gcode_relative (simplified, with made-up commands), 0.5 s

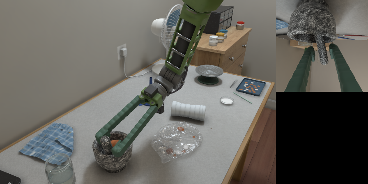R 544 377 127, -33 87 -38, -89 -42 -18, 48. Camera 11 508 592, 81 -35 -48, -41 -91 -3

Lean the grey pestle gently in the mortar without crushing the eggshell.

G91 G1 X6.6 Y-17.8 Z13.6 A0.0 B0.0 C0.0 S70.3
